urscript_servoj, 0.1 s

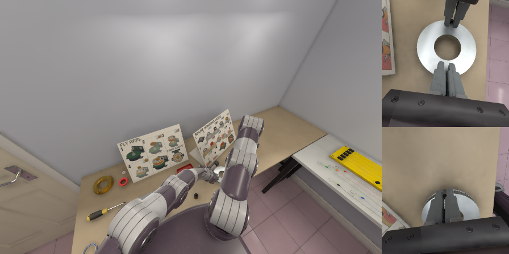R joints 53 71 -8 109 0 7 -142, 291 -491 33, 0 -1 -100, -100 1 0, 8. L joints -61 68 42 30 71 19 86, 292 -375 41, -2 -61 -79, -100 2 1, 8. Torso joints 809. Base. Camera 16 -42 889, 65 -32 -69, -45 -89 0
servoj([0.9172, 1.2439, -0.1348, 1.9082, -0.0048, 0.1142, -2.4706]) # right
rq_move(234) # right
servoj([-1.0677, 1.1917, 0.7254, 0.5250, 1.2357, 0.3315, 1.4999]) # left
rq_move(234) # left
set_torso([0.809])
set_base([0.000, 0.000, 0.0000])

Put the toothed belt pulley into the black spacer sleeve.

servoj([0.9169, 1.1674, -0.1378, 1.9605, 0.0041, 0.1409, -2.4775]) # right
rq_move(255) # right
servoj([-1.0676, 1.0878, 0.7614, 0.5868, 1.2306, 0.3350, 1.5049]) # left
rq_move(255) # left
set_base([0.000, 0.000, -0.0006])
